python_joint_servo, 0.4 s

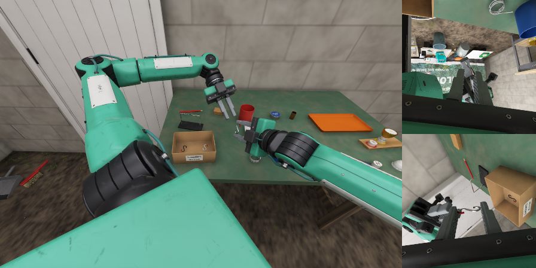R joints 87 -4 -93 97 -127 24 -31, 428 359 188, 5 92 -38, -41 -33 -85, 39. L joints 24 96 -25 106 149 -80 76, 431 419 212, -4 -81 -59, 94 -23 25, 17. Torso joints 552. Camera 97 75 549, 38 63 -68, 85 -52 0
right.servo_j([1.510, -0.070, -1.625, 1.692, -2.218, 0.422, -0.534])
right.gripper.move(0.039)
left.servo_j([0.418, 1.682, -0.436, 1.850, 2.598, -1.400, 1.322])
left.gripper.move(0.017)
torso.move(0.552)

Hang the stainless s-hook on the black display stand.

right.servo_j([1.455, -0.061, -1.619, 1.751, -2.578, 0.481, -0.618])
right.gripper.move(0.034)
left.servo_j([0.369, 1.692, -0.503, 1.836, 2.749, -1.360, 1.482])
torso.move(0.551)
